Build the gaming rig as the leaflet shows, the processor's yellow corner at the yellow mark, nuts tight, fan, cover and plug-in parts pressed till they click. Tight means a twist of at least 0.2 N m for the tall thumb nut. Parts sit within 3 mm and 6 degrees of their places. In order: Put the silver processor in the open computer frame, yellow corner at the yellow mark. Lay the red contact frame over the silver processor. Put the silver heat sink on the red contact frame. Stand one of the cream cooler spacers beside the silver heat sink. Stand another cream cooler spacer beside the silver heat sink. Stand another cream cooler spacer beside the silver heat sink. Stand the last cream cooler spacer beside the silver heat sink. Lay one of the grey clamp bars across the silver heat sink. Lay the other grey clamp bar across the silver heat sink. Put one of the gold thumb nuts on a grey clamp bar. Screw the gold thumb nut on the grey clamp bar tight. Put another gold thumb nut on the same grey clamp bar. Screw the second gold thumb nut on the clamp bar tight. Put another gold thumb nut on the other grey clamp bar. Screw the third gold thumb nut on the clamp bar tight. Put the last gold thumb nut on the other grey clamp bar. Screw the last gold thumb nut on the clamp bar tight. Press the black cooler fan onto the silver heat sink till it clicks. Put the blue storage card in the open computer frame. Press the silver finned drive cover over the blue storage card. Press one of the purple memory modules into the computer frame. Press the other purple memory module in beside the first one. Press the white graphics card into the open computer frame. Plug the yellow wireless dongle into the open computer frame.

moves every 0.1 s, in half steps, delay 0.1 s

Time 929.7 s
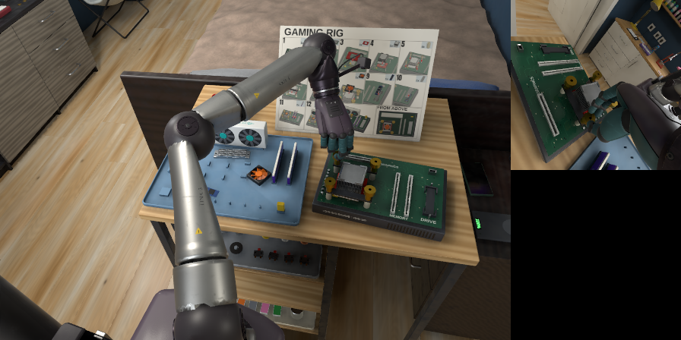C547 R536663414500600500528500404012t515533624i523560625m506561626r490541566l479540559e456621386

R500498496502354499500
R500498496501348497500m500502500
R501500495501348497500
R500500496501352497500m500501500
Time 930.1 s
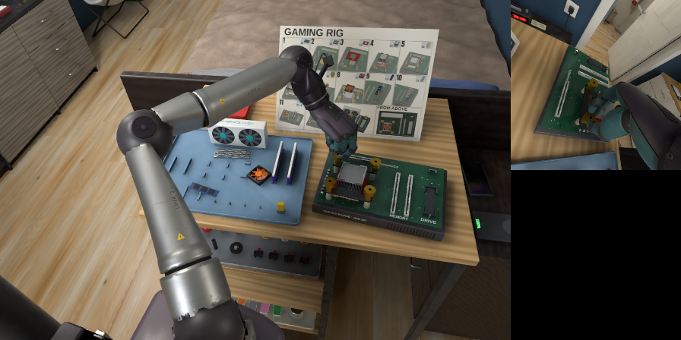C547 R536663414499600500587501451012t515534625i523560625m506562627r490541566l479540559e438609374

R500500496501356497500m500499499
R500500496502366496500m500497499
R501498497503382498500e621382368
R501498497503396498500m500497499
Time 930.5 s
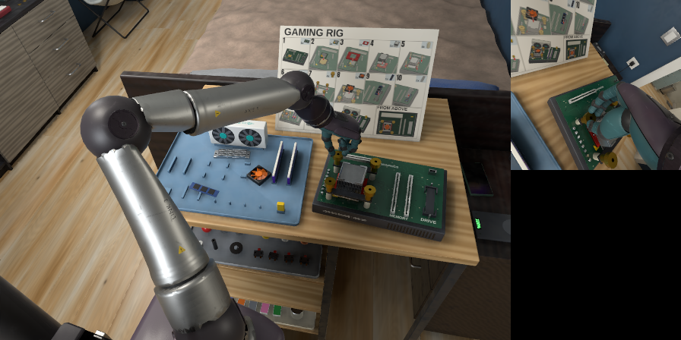C547 R536663413499600498595502532012t515534625i523560625m506563626r490541566l479540559e443585352

R500496500504402500500
R499494498504406500500m500497498
R499492498503406501500
R499492498502406499500m500496498e576494479
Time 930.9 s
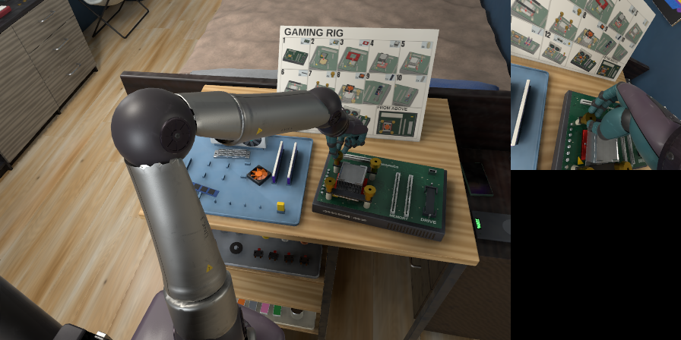C547 R536664413499600499561501579012t515534625i523560625m506562626r490541566l479540559e465573335

R499494498502394499500e572506507
R499496498503382501500
R502498499503366501500m500501501
R503498498503356501500
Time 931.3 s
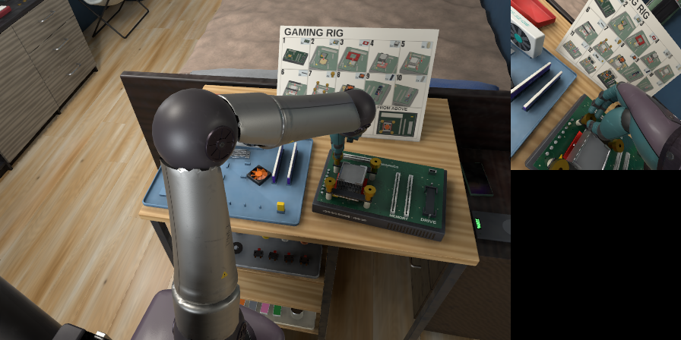C547 R536663413501600498506502600010t515534625i523560625m506558624r490541566l479540559e478573334

R503500498501350502500
R502500496501348502500m500501500e597570582
R502502496499348503500
R502502496498350501500
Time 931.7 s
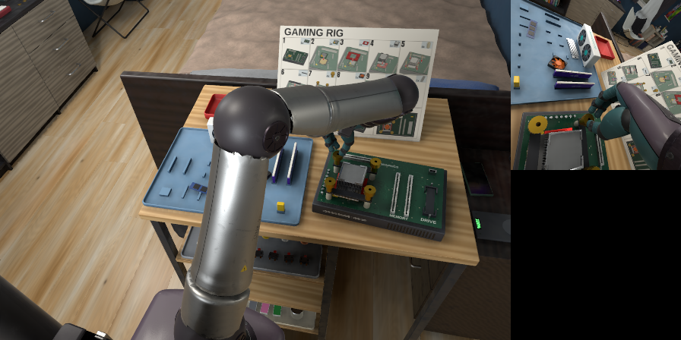C547 R536662414501600500430501571011t515534625i523560625m506559625r490541566l479540559e494580344

R502508496497382502500
R502516496
R500518496497508502500
R498512497498576501500e471464471
